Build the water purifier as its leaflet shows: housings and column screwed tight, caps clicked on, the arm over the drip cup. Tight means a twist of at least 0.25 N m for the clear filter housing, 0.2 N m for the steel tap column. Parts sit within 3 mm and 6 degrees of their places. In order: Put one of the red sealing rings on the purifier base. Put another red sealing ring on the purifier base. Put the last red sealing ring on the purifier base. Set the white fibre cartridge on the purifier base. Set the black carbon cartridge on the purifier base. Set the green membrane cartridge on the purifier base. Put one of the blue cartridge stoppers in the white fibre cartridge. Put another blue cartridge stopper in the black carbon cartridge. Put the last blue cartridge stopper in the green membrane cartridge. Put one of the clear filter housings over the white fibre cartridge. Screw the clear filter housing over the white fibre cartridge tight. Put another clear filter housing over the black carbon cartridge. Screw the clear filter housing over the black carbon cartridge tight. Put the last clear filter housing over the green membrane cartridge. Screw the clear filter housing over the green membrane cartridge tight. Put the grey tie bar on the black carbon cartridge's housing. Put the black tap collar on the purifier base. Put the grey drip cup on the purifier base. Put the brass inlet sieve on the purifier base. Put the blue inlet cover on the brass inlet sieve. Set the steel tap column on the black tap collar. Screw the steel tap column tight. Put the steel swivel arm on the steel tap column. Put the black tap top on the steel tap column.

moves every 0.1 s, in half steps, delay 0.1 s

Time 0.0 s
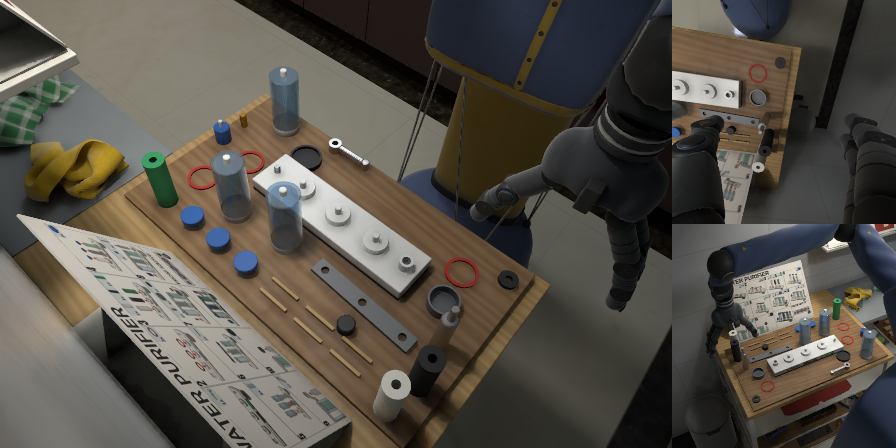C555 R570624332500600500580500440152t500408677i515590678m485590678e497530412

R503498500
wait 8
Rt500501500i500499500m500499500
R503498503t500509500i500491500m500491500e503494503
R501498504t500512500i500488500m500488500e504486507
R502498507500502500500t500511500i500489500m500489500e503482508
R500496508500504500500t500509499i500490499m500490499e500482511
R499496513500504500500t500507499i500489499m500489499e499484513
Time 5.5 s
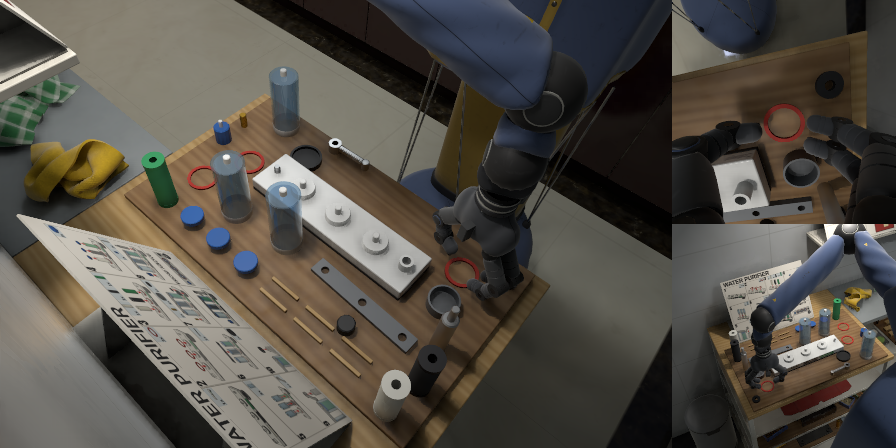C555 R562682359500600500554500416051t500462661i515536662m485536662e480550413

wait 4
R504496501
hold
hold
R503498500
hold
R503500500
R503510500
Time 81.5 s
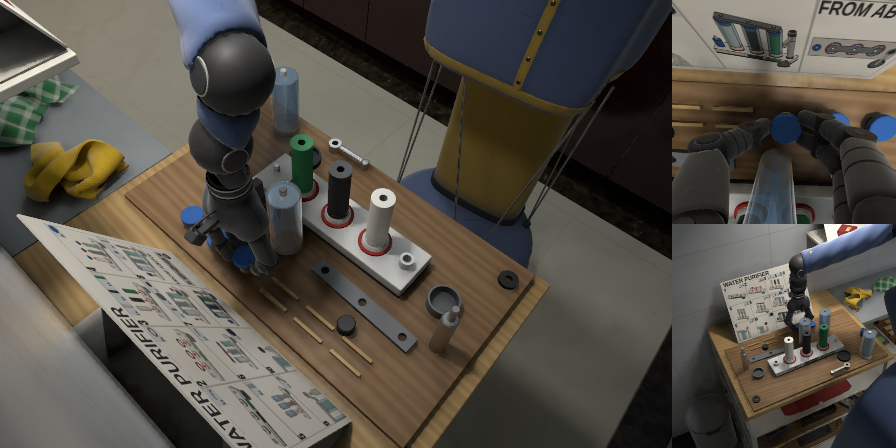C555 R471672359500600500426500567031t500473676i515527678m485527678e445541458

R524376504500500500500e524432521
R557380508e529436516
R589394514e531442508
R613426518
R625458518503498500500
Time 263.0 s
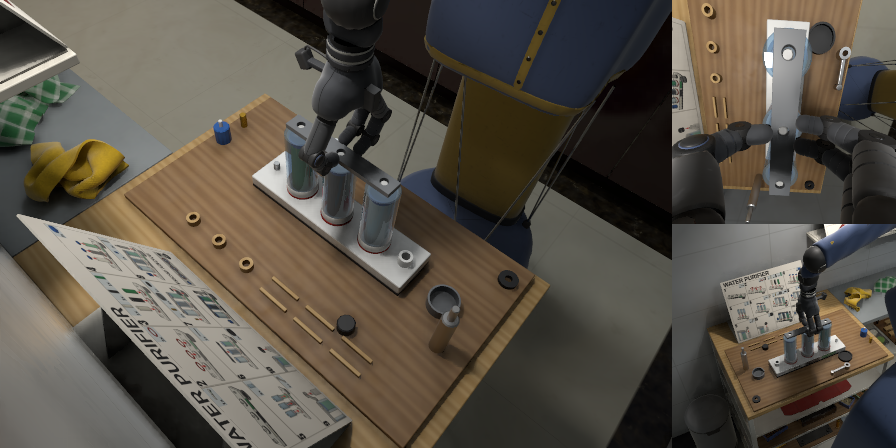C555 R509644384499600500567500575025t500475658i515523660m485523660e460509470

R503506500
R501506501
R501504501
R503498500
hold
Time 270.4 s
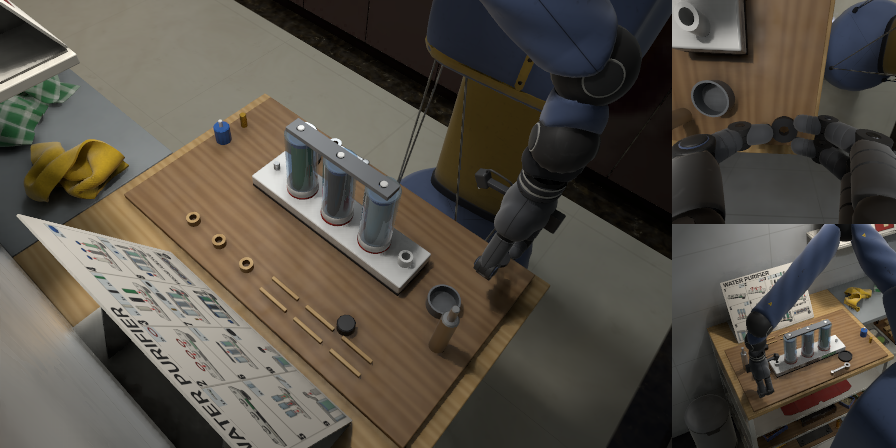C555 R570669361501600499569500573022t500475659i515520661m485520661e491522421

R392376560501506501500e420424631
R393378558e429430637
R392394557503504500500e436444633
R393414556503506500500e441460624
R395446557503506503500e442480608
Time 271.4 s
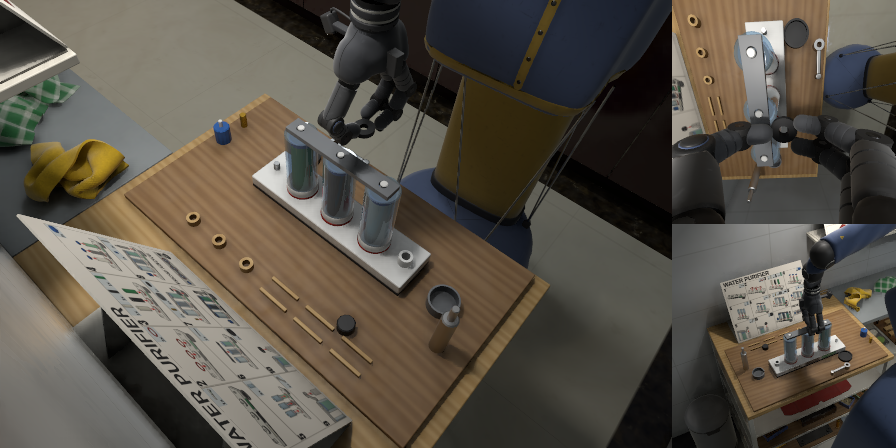C555 R511633393501600499575500566022t500475659i515520660m485520660e456507485

R396504558503506503500e456524586
R398514557e459528580
R410542550501504501500e459538560
R429572539e458550532
R458600523501502504500e459558496
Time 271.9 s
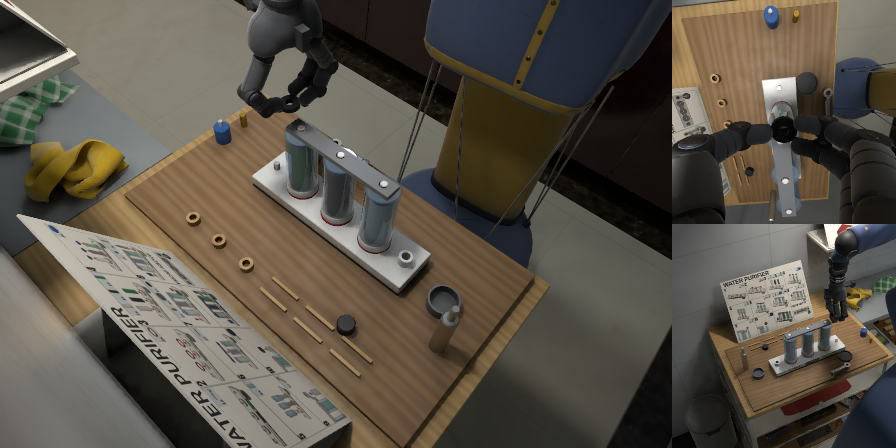C555 R484640407502600499578499563022t500475659i515520660m485520660e445516504

R483612509e466560469
R500610503e470558459
R504598501e473556462
R503568503e477550475
R501536501e477542495
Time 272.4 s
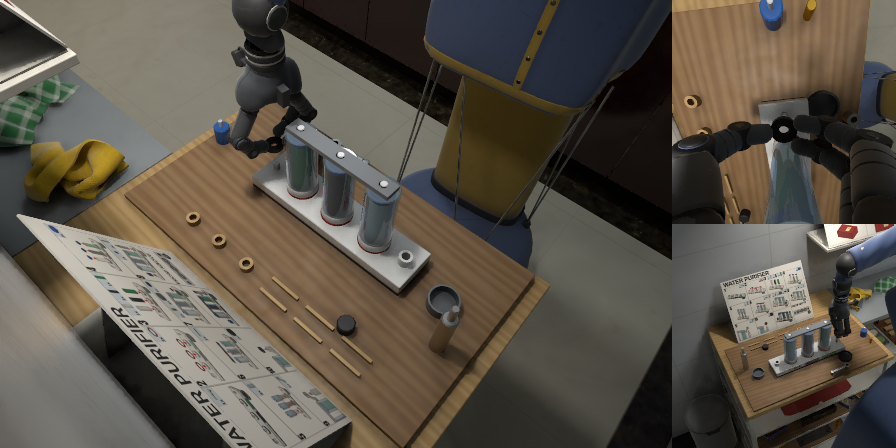C555 R480668409500600501578499563022t500475659i515520660m485520660e438530494

R503516500e480536503
R504510501e482534505
R503506500e483532506
Re483530506
R503500500e485528507
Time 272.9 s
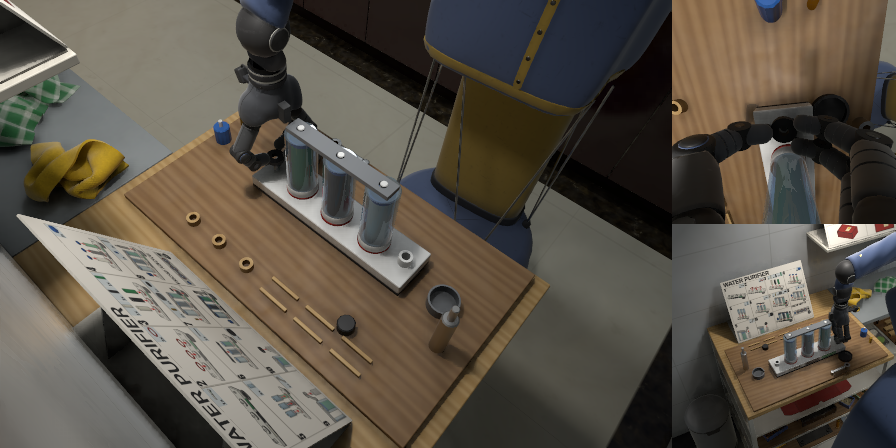C555 R480673409500600500578500563022t500475659i515520660m485520660e434538495

Re486526509
hold
hold
hold
hold
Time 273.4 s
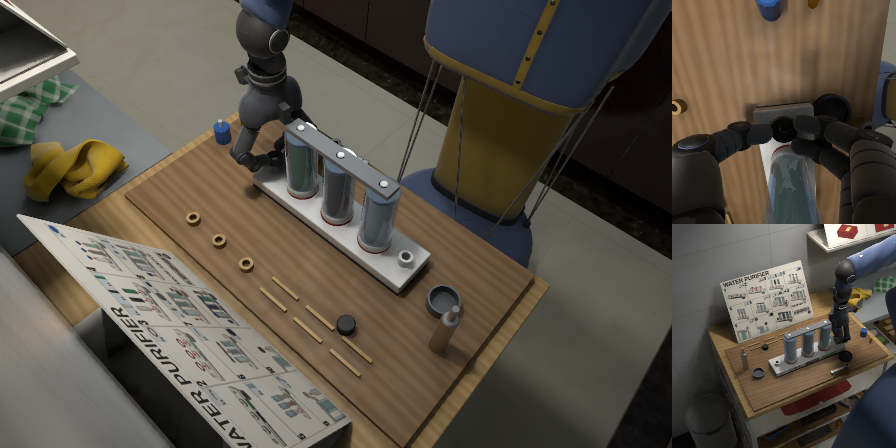C555 R480673409500600500578500563022t500475659i515520660m485520660e432541495

hold
R503498500500502500500
R506498497
R507500496
R504502499
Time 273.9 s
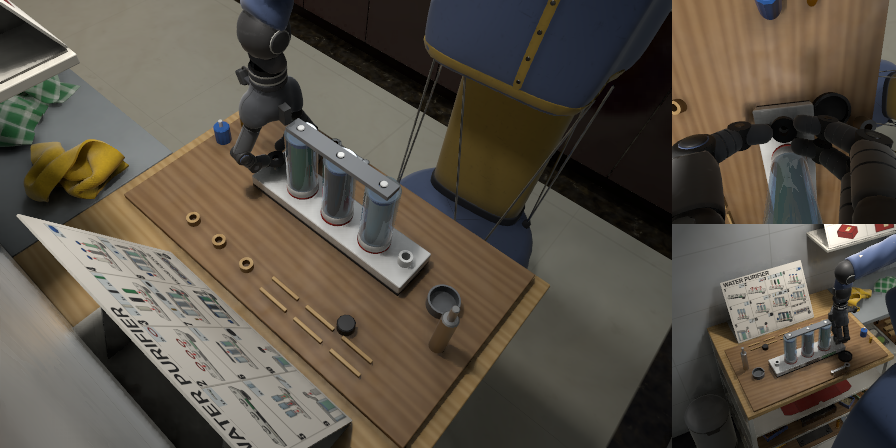C555 R480673409500600500578500562022t500475659i515520660m485520660e432541494

R503506500
R503506503
R504506501
R503506500
R503508500
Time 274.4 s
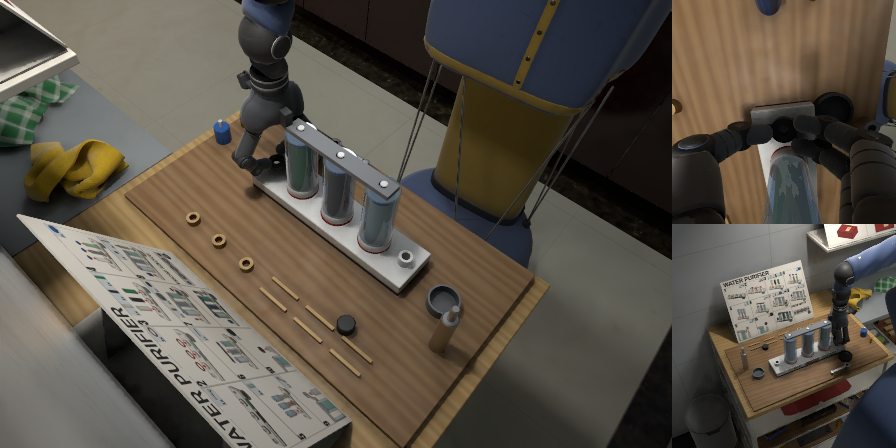C555 R480676409500600500578500562022t500475659i515520660m485519660e432543494

R503506500
R503506500
R503506500
R503508500
R503508500e490522502
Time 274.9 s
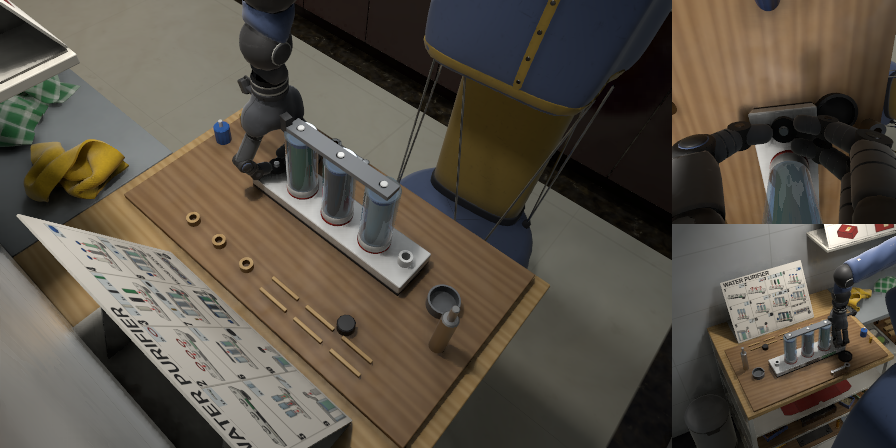C555 R480678409500600500578500562022t500475659i515520660m485520660e431544493

R503504500e489526503
hold
R503498500
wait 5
Rt500504499i500496498m500497499
Rt500501500i500499500m500499500
Rt500499500i500501500m500501500
Rt500497500i500503500m500503500
Rt500495500i500504500m500505500
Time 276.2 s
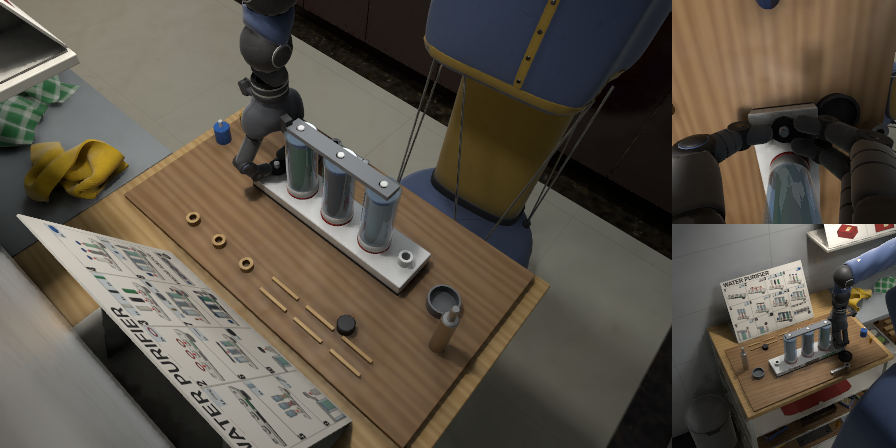C555 R480678409500600500578500562023t500475659i515521660m485520660e430547493

Rt500495500i500506500m500507500
Rt500498500
hold
hold
hold
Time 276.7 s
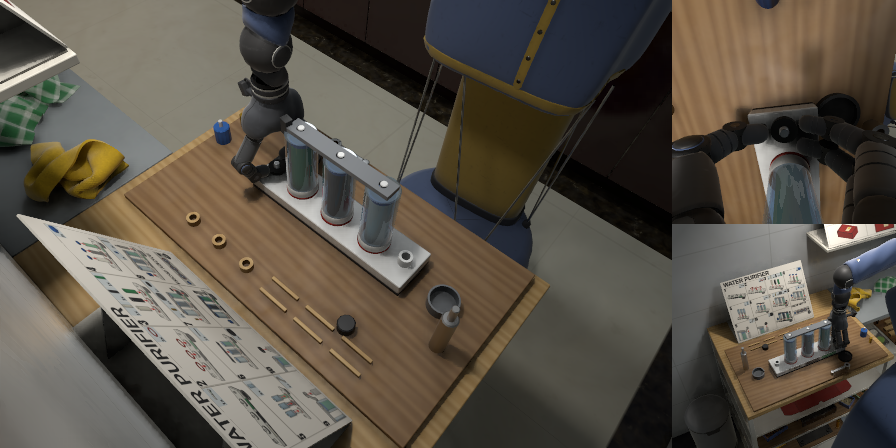C555 R480679409500600500578500562034t500471659i515527660m485527660e430547493

hold
R501496501
R501494501
R503490500
R503484500e503490506
R503474500
R503466500
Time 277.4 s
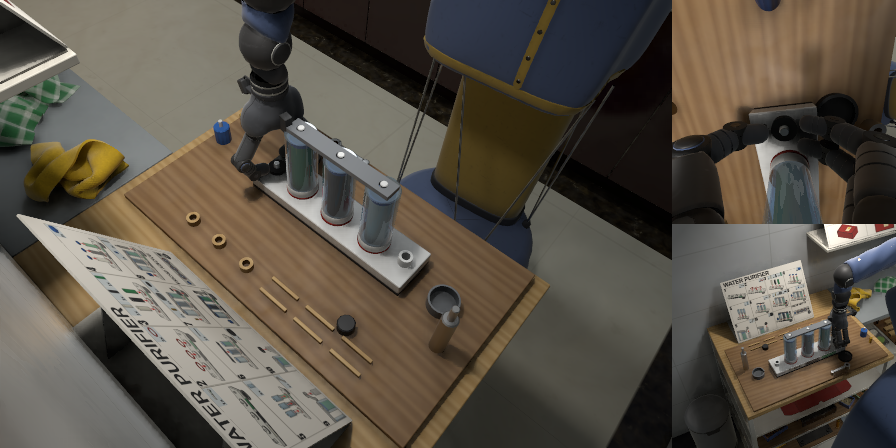C555 R480676409500600500578500562034t500471659i515527660m485527660e431544494

R503464500
R503468500
R503482500
R503494500
hold
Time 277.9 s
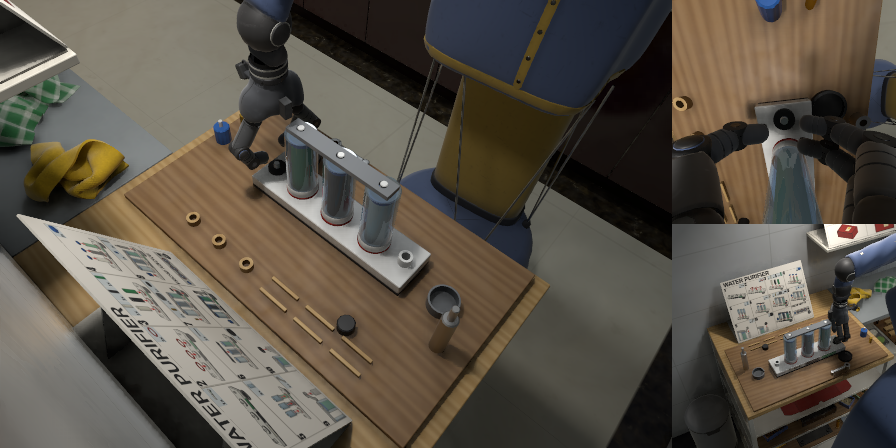C555 R481670409500600499578500562034t500471659i515527660m485527660e432541496

hold
Rt500499501i500502501m500501501
Rt500490510i500512510m500512510
Rt500467520i500534519m500534519
Rt500448518i500551517m500552517
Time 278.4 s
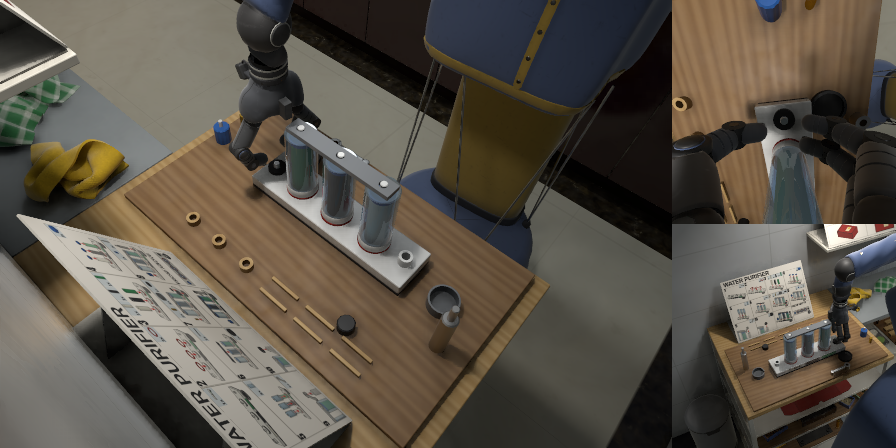C555 R481670409500600500578500562058t500459669i515540671m485540671e432541496

Rt500451508i500545508m500546508
hold
Rt500486497i500515498m500515498
hold
Ri500505499
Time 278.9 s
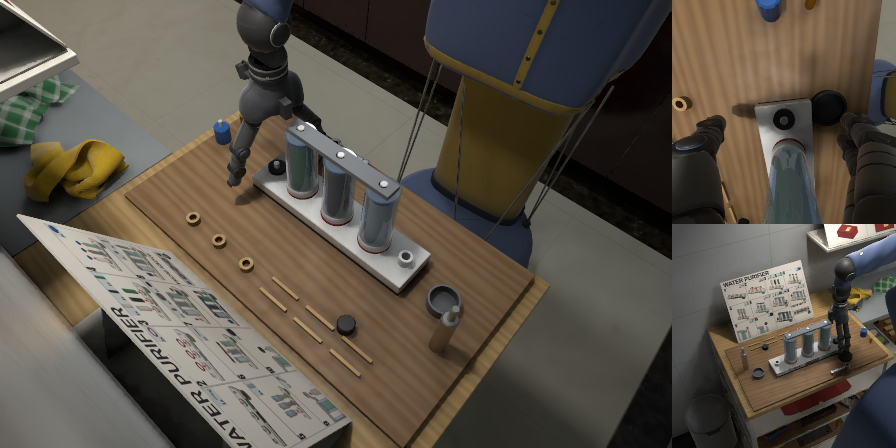C555 R481670409500600500578500562152t500409677i515589679m485590678e432541496

R503494500t500506500i500493500m500493500
R503486500t500512500i500488500m500488500
R506468497
R514444491t500509499i500490499m500491499e513468507
R524432481t500507499i500490499m500490499
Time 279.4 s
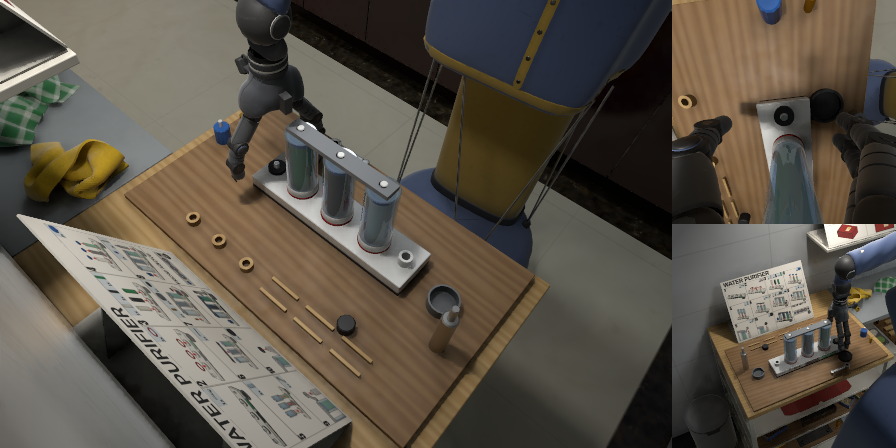C555 R481663408500600499579500562134t500421677i515577679m485578679e433537497

R538440467t500506500i500489500m500489500
R546462458t500506500i500489500m500489500
R550484454501498499500t500507500i500488500m500488500e522484443
R552494455t500508500i500489500m500489500
R552496455500498500500t500508500i500488500m500488500
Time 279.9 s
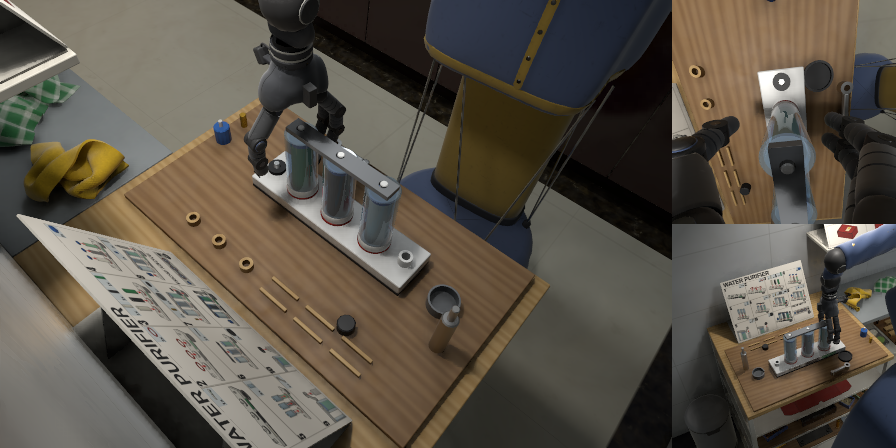C555 R493655397500600500578499563106t500431677i515559678m485560678e440530484

R552498455t500508500i500488500m500488500
R552498455500498500500t500508500i500488500m500488500
R552498455500498500500t500509500i500490500m500489500e524498443
R552498455t500510500i500495500m500495500e526496444
R552496455497498500500t500510500i500497500m500496500e526498447
